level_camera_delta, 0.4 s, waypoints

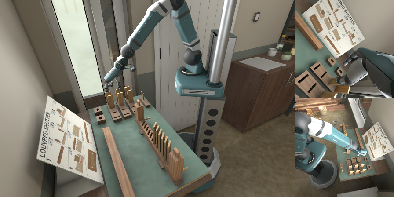R -228 437 809, -9 99 14, -86 0 -51, 29, tips 15 16 125, 15 77 125, 7 44 74. Base. Camera 649, -3 53 85, 100 5 0

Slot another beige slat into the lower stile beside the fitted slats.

R459535550501511501501t500500500i500501500m500500499 B500500500
